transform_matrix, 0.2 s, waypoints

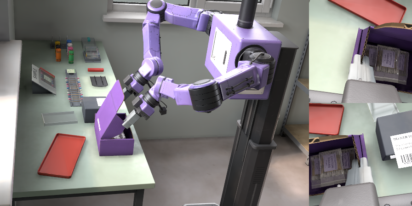R 514 -88 144, 65 3 -76, 4 -100 0, 2. L 503 105 141, 64 4 -76, 7 -100 1, 2. Base. Camera 755 1572 1011, -21 -86 -46, -98 18 11
right matrix: 0.763 0.041 0.646 0.514 0.030 -0.999 0.029 -0.088 0.646 -0.003 -0.763 0.144; gripper: 0.002
left matrix: 0.761 0.073 0.645 0.503 0.060 -0.997 0.043 0.105 0.646 0.006 -0.763 0.141; gripper: 0.002
base: 0.000 0.000 0.000

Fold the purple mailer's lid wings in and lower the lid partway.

right matrix: 0.635 0.042 0.771 0.504 0.022 -0.999 0.037 -0.088 0.772 -0.006 -0.636 0.124; gripper: 0.003
left matrix: 0.630 0.072 0.773 0.492 0.052 -0.997 0.051 0.104 0.775 0.008 -0.632 0.123; gripper: 0.003
